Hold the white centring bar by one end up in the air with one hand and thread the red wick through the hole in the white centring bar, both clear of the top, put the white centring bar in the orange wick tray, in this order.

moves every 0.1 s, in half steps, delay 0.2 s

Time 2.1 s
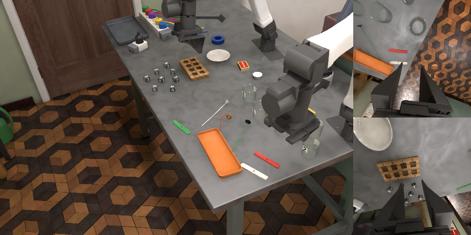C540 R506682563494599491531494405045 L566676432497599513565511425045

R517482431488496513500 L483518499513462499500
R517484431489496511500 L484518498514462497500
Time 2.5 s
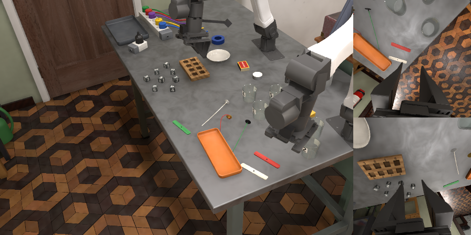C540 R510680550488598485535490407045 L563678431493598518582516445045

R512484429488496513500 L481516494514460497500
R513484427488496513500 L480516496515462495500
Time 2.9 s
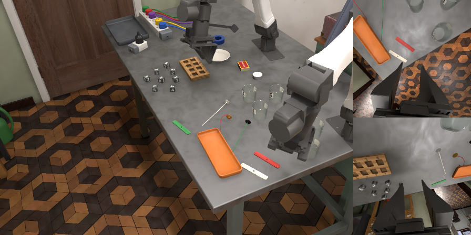C540 R513679538483596479538487408045 L559680430489597524593518469045

R510496433491496511500 L480518492514462497500
R510500428492496510500 L480520490515462495500
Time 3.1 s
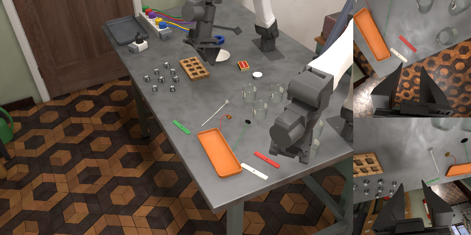C540 R515678531480595475540485410045 L557681430487596527597518482045

R511508427492496510500 L482520491515462495500
R513512427492496510500 L482520491515462495500
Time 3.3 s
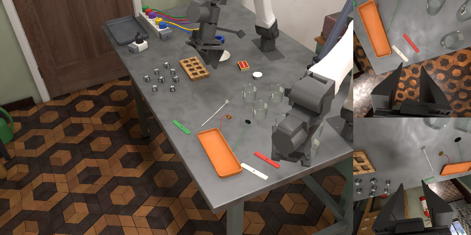C540 R516677525478593472542484411045 L555682429485595529598518495045

R512514429492498510500 L481522488517462496500
R509516430492498510500 L481526488517462496500
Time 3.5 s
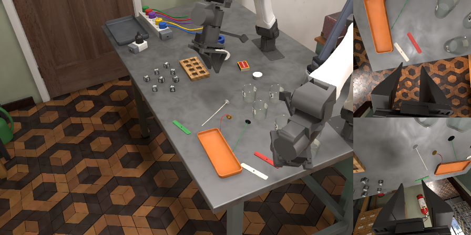C540 R518678518475592469544482412045 L554684428482594530598516508045

R511520431492496510500 L481528488515462495500
R512526434494496508500 L481530488515462495500
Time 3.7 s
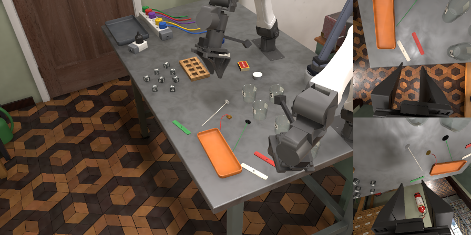C540 R519679512473590467545481413045 L552685426479592532597515521045

R513530436494496508500 L481532488516462498500
R513534438492498508500 L482538491516462498500
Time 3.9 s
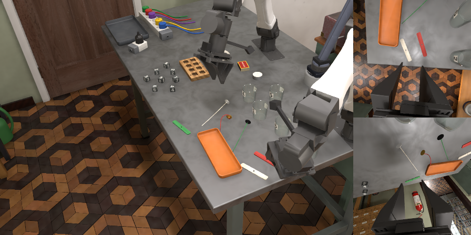C540 R520681507471589465547481414045 L550687426477592533594513530045

R511538442492498508500 L483542493515462495500
R511546446495498507500 L484544496515462495500
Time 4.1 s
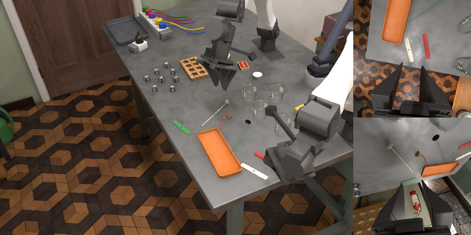C540 R522684500469587462549480415045 L548690424472590534588510546045

R514552450498496506500 L488544497516462498500
R514552456498498506500 L492540499516466498500
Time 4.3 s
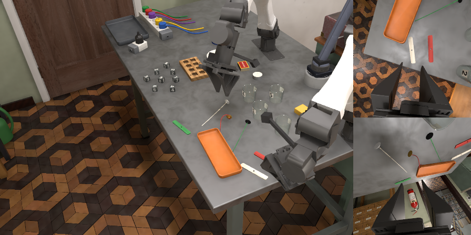C540 R522685496467585459550479416045 L546693423470589534584508554045

R511544463498498504500 L494530500512474498500
R507532477 L496520500509484499500
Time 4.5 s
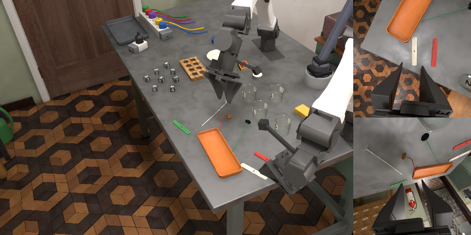C540 R524689490466583457552478417045 L545697423466588533576505565045

R503520488502500501500
L501506503504496500500
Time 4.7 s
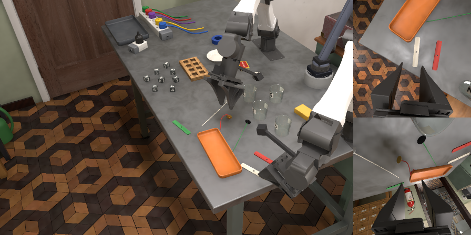C540 R525692487465582455553478418045 L544700423464587533570502571045

hold
R499504493499500502495 L504504502503498499495
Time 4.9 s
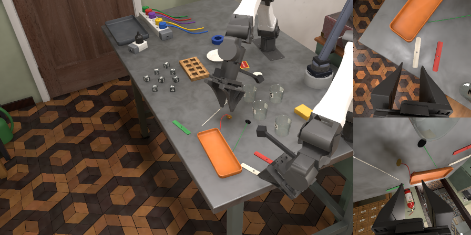C540 R525694486465583456553479418045 L544701422463587533568501573045

R499508493 L502506505502496501500
R500516496500500500495 L501510513502494501495
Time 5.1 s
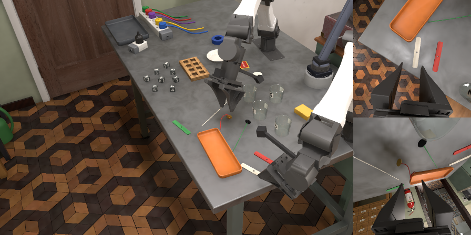C540 R525694486465583456553479418043 L544701423463587533568501574045

R501524498 L499510519500494500500
R504534502503500499495 L495506522499494502495
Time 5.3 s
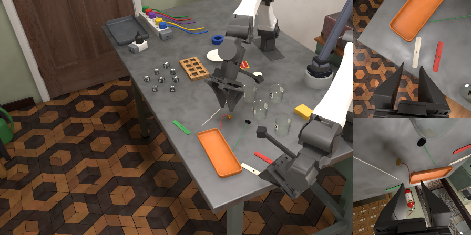C540 R525694486465583456553478418040 L544702423463587533567501574040

R502540501 L494510519
R497540497503500499495 L497520514500498500500
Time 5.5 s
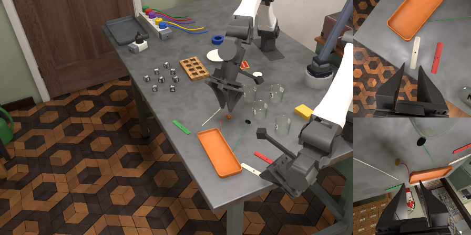C540 R525695485465582455553478418030 L544704425462587533565499576030

R495534491 L499524508
R495526491502500501495 L501530507503500499500
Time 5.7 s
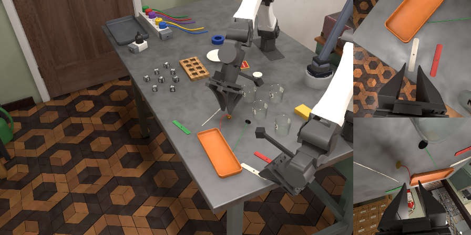C540 R524697485465582455553478418025 L544705427462587532565500576030

R494520493 L503530508503500497500
R492512494500500500500 L503522508
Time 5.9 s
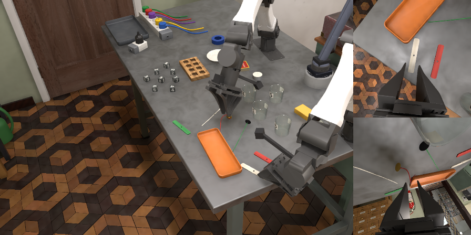C540 R524699485465582455553478418020 L543707427461586532564501577030

hold
R496502494497500501495 L504514506503500497495
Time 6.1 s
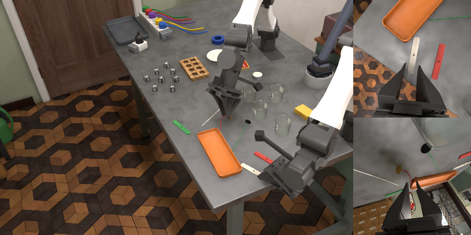C540 R524701485465583456553479418020 L544708427461586532564500577030

hold
R495502496499500502495 L503514508502500496495
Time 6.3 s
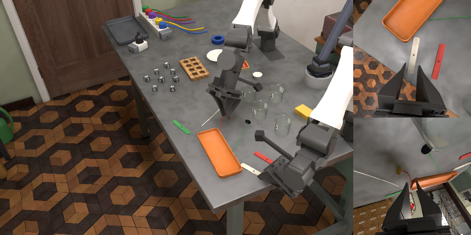C540 R524701485465583456553479418015 L544708427461586532564500577028

hold
R496504498500500500500 L502514505502500496495
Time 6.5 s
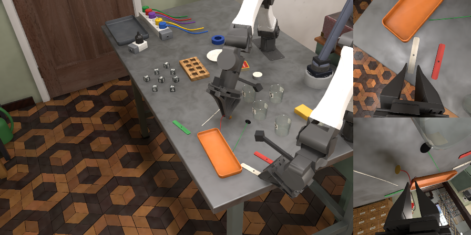C540 R524701484465582455553478418010 L544708427461586532564500577020

hold
L502514505502500496495
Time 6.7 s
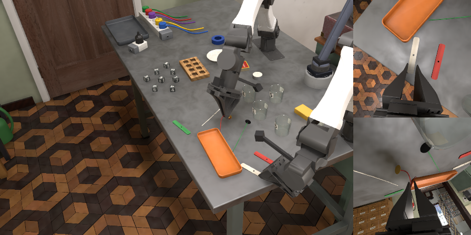C540 R524701484465582456553478418010 L544708427461586533564500577015

hold
R496504498500500500503
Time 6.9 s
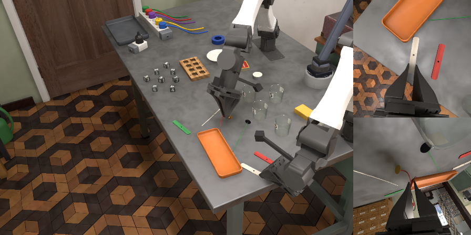C540 R524701484465582455553478418010 L544708427461586533564500577014

R496504498500500500503
R499504497500500500496 L503514503502500496496
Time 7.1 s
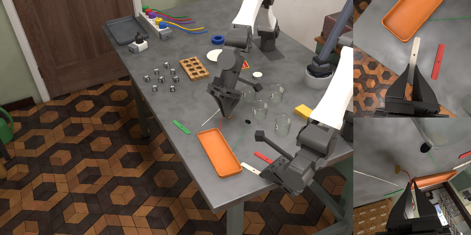C540 R524701484465582455553478418010 L544708427461586533564500577014

L503514503502500496505
hold
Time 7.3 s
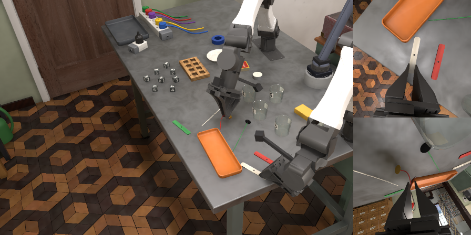C540 R524701484465582455553478418013 L544708427461586533564500577014

hold
hold
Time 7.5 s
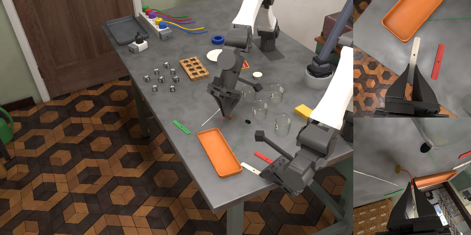C540 R524701484465582455553478418008 L544708427461586533564500577014

hold
R496504498500500500497
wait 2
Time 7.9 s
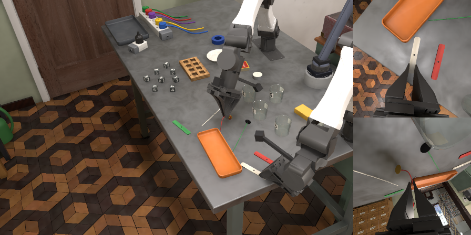C540 R524701484465582455553478418008 L544708427461586533564500577014

hold
hold
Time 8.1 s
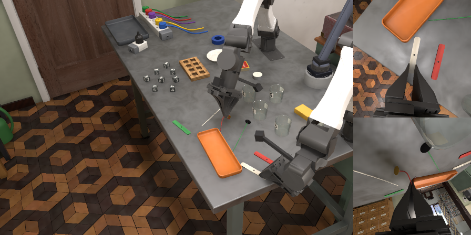C540 R523701484465582455553478418001 L544708427461586533564500577014

hold
R504494506497500501496 L503508503
R509486515497500503500 L503500503
R513484525 L502488505499500497500
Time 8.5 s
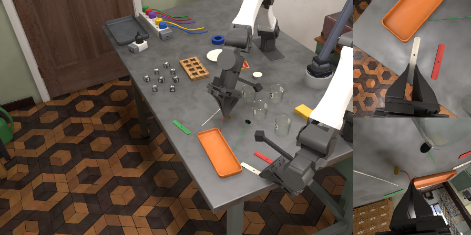C540 R523701484465582455553478418001 L544708427461586533564500577014

R515482528 L500476504
R512478524 L498462499
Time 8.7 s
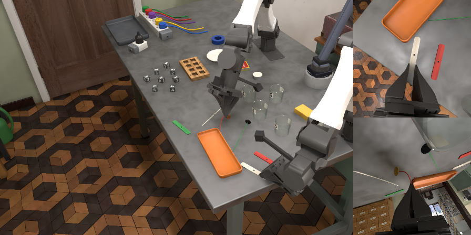C540 R524701485464582455553478418000 L544708427461586533564499577014

R509470519497500501500 L496454494
R507454509 L492452492
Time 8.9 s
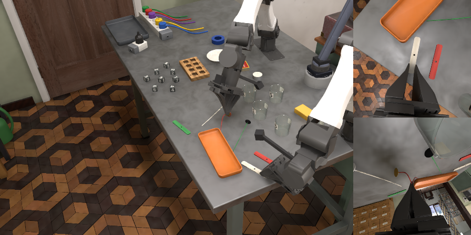C540 R526701488465582456553478418000 L544707428463586534564498577014

R503438503495500502500 L492454494
R500434500 L494456493497500503500
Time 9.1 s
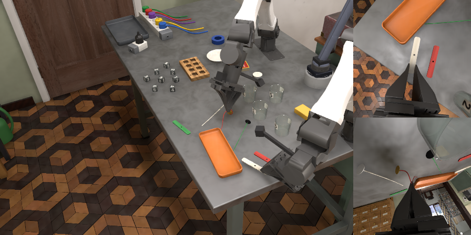C540 R527699490465582455553478418000 L544704428463586534564498577014

R502438496 L496460494
R499454497 L498472495
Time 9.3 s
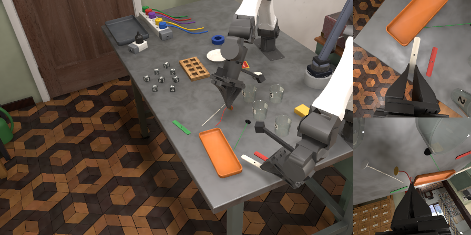C540 R527695491464582455553478418000 L544700428462586534564498577014

R499468497 L497482497
hold
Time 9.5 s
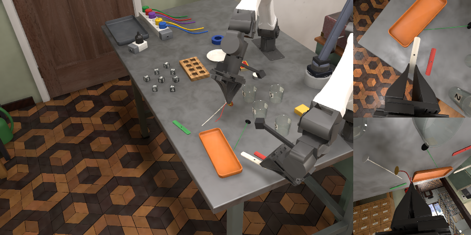C540 R527692491464582455553478418000 L544697427462586533564499577014

hold
R500468494492506494500 L488484502492504510500
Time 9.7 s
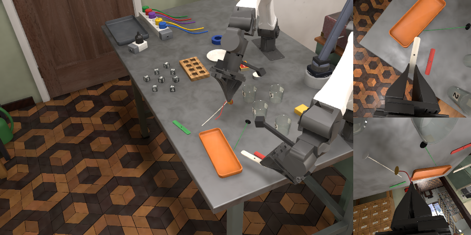C540 R527690491464582455553478418000 L544696427462586533564498577014

R503460488488510487500 L482480508489508517500
R503452482483514478500 L476476516486512523500
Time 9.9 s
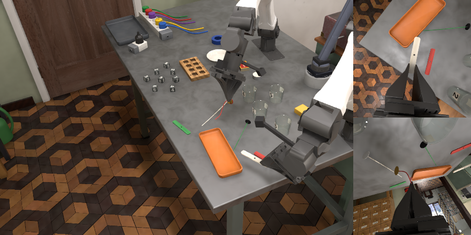C540 R527690491464582455553478418000 L544696427462586533564498577014

R499452482483518473500 L474480526486514523500
R497458486484518472500 L472480532486514524500
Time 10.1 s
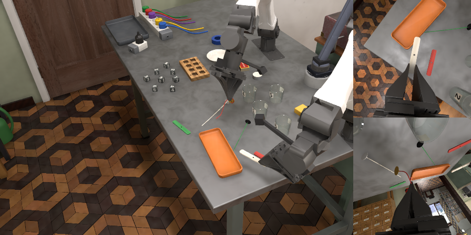C540 R528687490467582454549473417000 L542694427459586531566504575014

R497468486484518472500 L471480529487514527500
R500476485485518468500 L471478529487514527500
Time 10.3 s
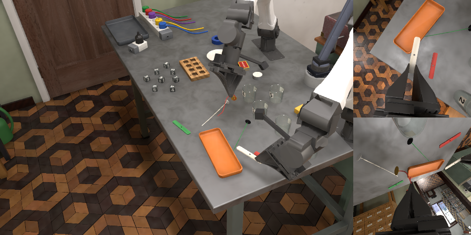C540 R528682488471582450542464417000 L539693429454584529568513572014

R499478482487518469500 L471476527487514527500
R499474482487518469500 L471476529487516527500
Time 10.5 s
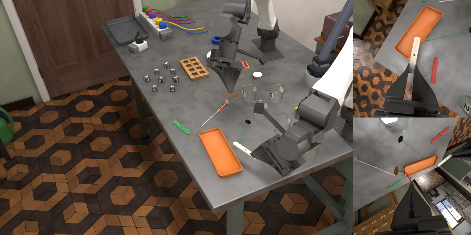C540 R528677487475581446533455417000 L536691432448581527570522568014

R501470483484518470500 L471476529487516527500
R501468483484518470500 L472478532485514526500
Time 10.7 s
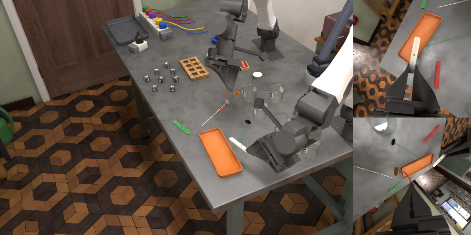C540 R528675485480580444523448418000 L534689434443578525570531564014

R501468483484518470500 L474478532484514528500
R499466482484518470500 L473476534487514527500
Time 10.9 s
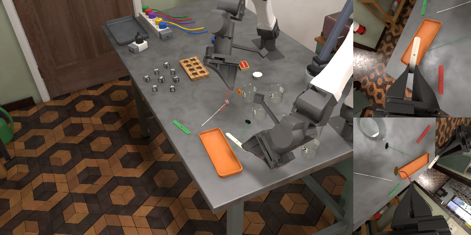C540 R528672484485579441513442419000 L531688436438574525570539559014

R498466484483518469500 L471476533487514527500
R498464484483518469500 L471476533487516527500
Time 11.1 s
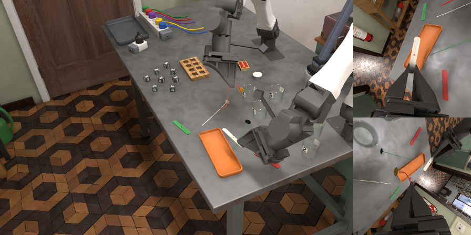C540 R528669482489577437502437422000 L528686439432570523569549554014

R499464482482518471500 L475478533487514527500
R499464482482518471500 L477476534487514527500
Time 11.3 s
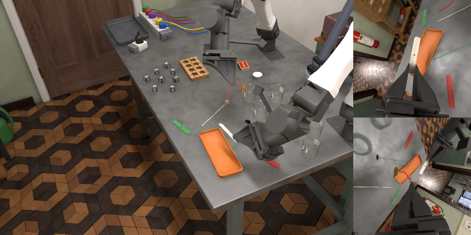C540 R528665481493575434491434426000 L525684442428565523567557548014

R500464485483516473500 L479476535487514525500
R500466489486514477500 L481476529489512521500
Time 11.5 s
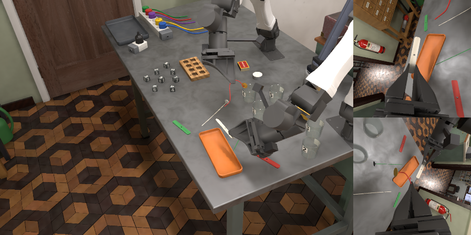C540 R528663479496572430479431430000 L522682444423560524564565542014

R500468494487510484500 L486478523491510516500
R499472497490506492500 L494484515495508511500
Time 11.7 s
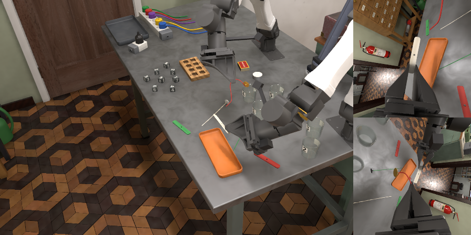C540 R528661477499568427468431435000 L520680447420554525560572536014

hold
hold
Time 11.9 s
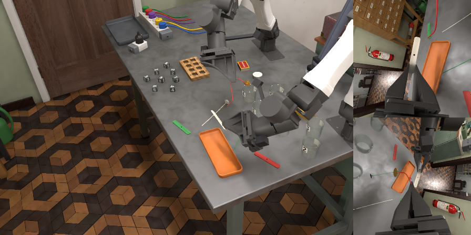C540 R528659476501566425461431439000 L518679449418551525557576532014

hold
R493500491494504498500
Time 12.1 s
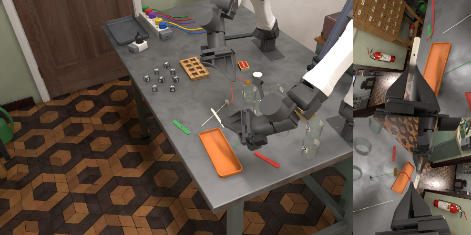C540 R528659476501566425460431440000 L518678449417550526556577532014

R487518479493506497500
R480522470491506496500
